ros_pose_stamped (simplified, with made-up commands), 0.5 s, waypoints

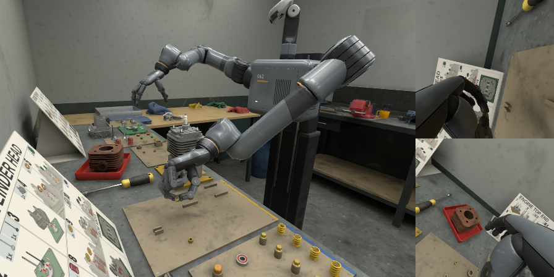R 526 -330 232, -2 0 -100, 99 -10 -2, 96, tips 17 -21 118, 30 113 120, 6 114 121, -19 114 117. L 720 174 73, 45 46 -77, -86 47 -22, 0, tips 17 -35 107, 25 -54 109, 6 -45 63, -14 -43 57. Base. Camera 977 584 379, -62 -73 -29, -77 64 4
right_pose: {position: {x: 0.5264, y: -0.3297, z: 0.2319}, orientation: {x: -0.742, y: -0.670, z: 0.008, w: 0.009}}
right_gripper: {position: 0.0960}
right_thumb: {thumb_x: 0.0171, thumb_y: -0.0206, thumb_z: 0.1178}
right_index: {index_x: 0.0298, index_y: 0.1130, index_z: 0.1197}
right_middle: {middle_x: 0.0056, middle_y: 0.1145, middle_z: 0.1206}
right_ring: {ring_x: -0.0187, ring_y: 0.1142, ring_z: 0.1168}
left_pose: {position: {x: 0.7202, y: 0.1738, z: 0.0725}, orientation: {x: -0.511, y: 0.789, z: 0.076, w: 0.332}}
left_gripper: {position: 0.0000}
left_thumb: {thumb_x: 0.0169, thumb_y: -0.0345, thumb_z: 0.1073}
left_index: {index_x: 0.0246, index_y: -0.0543, index_z: 0.1092}
left_middle: {middle_x: 0.0056, middle_y: -0.0451, middle_z: 0.0633}
left_ring: {ring_x: -0.0136, ring_y: -0.0430, ring_z: 0.0567}
base: {forward: 0.0000, left: 0.0000, turn_left: 0.000}

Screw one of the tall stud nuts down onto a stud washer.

right_pose: {position: {x: 0.5263, y: -0.3300, z: 0.2318}, orientation: {x: -0.742, y: -0.670, z: 0.008, w: 0.009}}
right_thumb: {thumb_x: 0.0170, thumb_y: -0.0204, thumb_z: 0.1179}
right_index: {index_x: 0.0300, index_y: 0.1129, index_z: 0.1197}
right_middle: {middle_x: 0.0056, middle_y: 0.1147, middle_z: 0.1208}
right_ring: {ring_x: -0.0184, ring_y: 0.1144, ring_z: 0.1167}
left_pose: {position: {x: 0.7340, y: 0.1806, z: 0.0242}, orientation: {x: -0.454, y: 0.816, z: 0.083, w: 0.347}}
left_thumb: {thumb_x: 0.0179, thumb_y: -0.0375, thumb_z: 0.1053}
left_index: {index_x: 0.0246, index_y: -0.0513, index_z: 0.1072}
left_middle: {middle_x: 0.0056, middle_y: -0.0451, middle_z: 0.0632}
left_ring: {ring_x: -0.0134, ring_y: -0.0428, ring_z: 0.0575}
